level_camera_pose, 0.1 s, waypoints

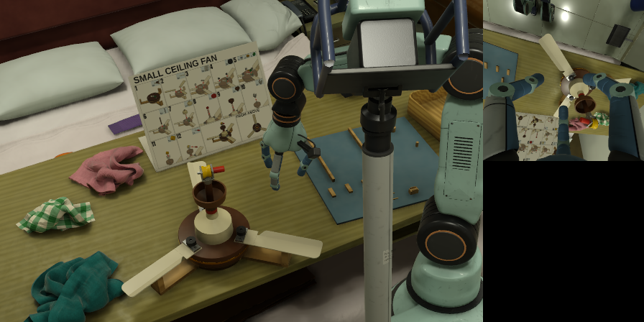R 38 967 1078, -7 100 -1, -98 -7 -16, 70, tips 0 -43 147, 37 22 147, -37 21 147. Base. Camera 1290, -4 65 76, 100 6 0
R510742520493600499402493484070t500500500i500500500m500500500 B500500500

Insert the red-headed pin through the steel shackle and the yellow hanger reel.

done
